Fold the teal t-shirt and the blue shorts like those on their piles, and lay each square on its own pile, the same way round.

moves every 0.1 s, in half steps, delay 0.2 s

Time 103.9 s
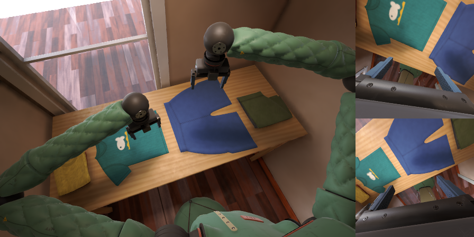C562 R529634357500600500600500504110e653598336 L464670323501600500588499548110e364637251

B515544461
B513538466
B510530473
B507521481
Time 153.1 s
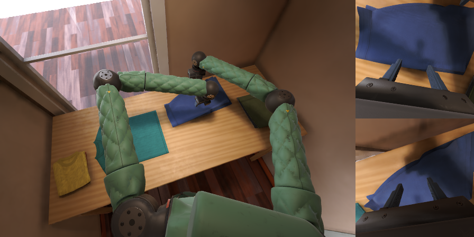C562 R529729443499600501596500528063e616655350 L538724395491597524592499539065e423638362

R501530496 L520530499512506505496
R501530498 L512532499509504504500
R501534498 L506536499507504502500e520524507
R501534498 L501544498504502501500e516528506
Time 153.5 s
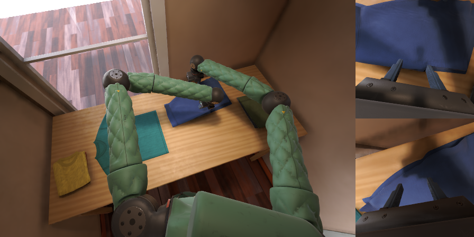C562 R528735442500600500596500530063e614659350 L544731395488594532594500534061e431640365

R501534498500500500497 L501550498e516534506
R501528498 L501546498
R501522498 L501540498
R503518495 L501532496
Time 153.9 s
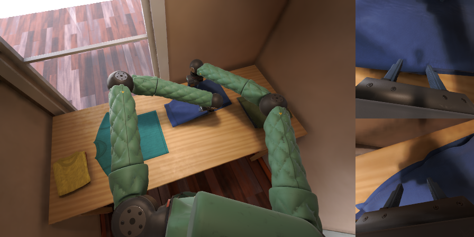C562 R528743442500600500596500530063e613663350 L545740395488593535594500533061e434644366

R501510498 L501520498
R501504498 L501508498500500500497
hold
hold
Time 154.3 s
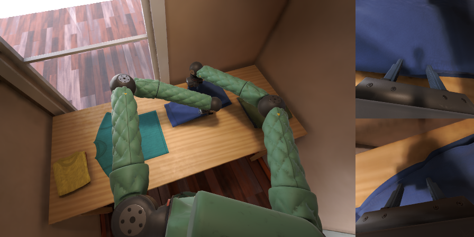C562 R528748442500600500596500529060e612665350 L545747395488593535594500533061e435649367

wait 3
R501498498 L501500498
R501504498 L502502500
R501508498 L500504500
R501510498 L500504500
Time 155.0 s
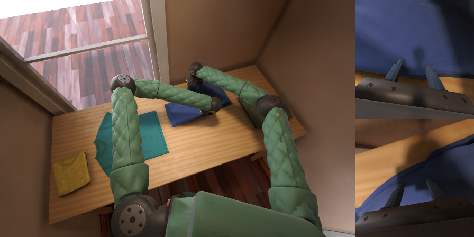C562 R528748442500600500596500530060e612665350 L545748395488593535594500533058e435650367

R501508498 L500504500
R501506496 L502504500
R501504498 L502502500
R501504498 L500502500
